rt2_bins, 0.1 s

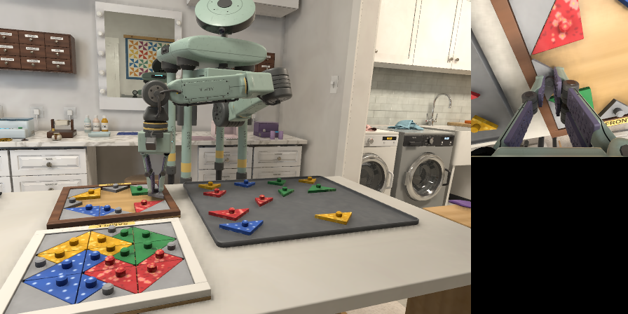R 548 -383 46, 0 0 -100, -40 -92 0, 12. Base. Camera 1373 -589 293, -86 47 -19, 47 88 4

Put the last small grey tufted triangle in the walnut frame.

0 129 128 126 128 128 128 255 128 128 128
